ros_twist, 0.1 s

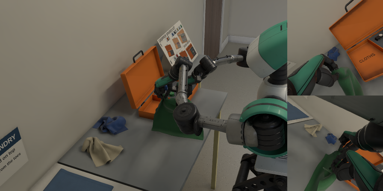R 444 -132 1008, 0 1 -100, 100 4 0, 0, tips 17 49 120, 23 56 125, 2 50 122, -10 43 56, -22 42 51. L 550 -137 1005, -1 0 -100, -100 -8 1, 0, tips 16 -42 122, 23 -56 124, 6 -56 124, -10 -43 56, -22 -42 51. Base. Camera 9 1129 1838, 39 -76 -51, -90 -43 -6

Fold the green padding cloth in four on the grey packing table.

right_twist: {linear: {x: -0.005, y: -0.014, z: 0.126}, angular: {x: 0.00, y: 0.00, z: 0.00}}
right_gripper: {position: 0.000}
right_thumb: {thumb_x: 0.000, thumb_y: 0.000, thumb_z: 0.000}
right_index: {index_x: 0.000, index_y: 0.000, index_z: 0.000}
right_middle: {middle_x: 0.000, middle_y: 0.000, middle_z: 0.000}
right_ring: {ring_x: 0.000, ring_y: 0.000, ring_z: 0.000}
right_little: {little_x: 0.000, little_y: 0.000, little_z: 0.000}
left_twist: {linear: {x: 0.000, y: -0.009, z: 0.126}, angular: {x: 0.00, y: 0.00, z: 0.00}}
left_gripper: {position: 0.000}
left_thumb: {thumb_x: 0.000, thumb_y: 0.000, thumb_z: 0.000}
left_index: {index_x: 0.000, index_y: 0.000, index_z: 0.000}
left_middle: {middle_x: 0.000, middle_y: 0.000, middle_z: 0.000}
left_ring: {ring_x: 0.000, ring_y: 0.000, ring_z: 0.000}
left_little: {little_x: 0.000, little_y: 0.000, little_z: 0.000}
cmd_vel: {linear: {x: 0.000, y: 0.000}, angular: {z: 0.00}}
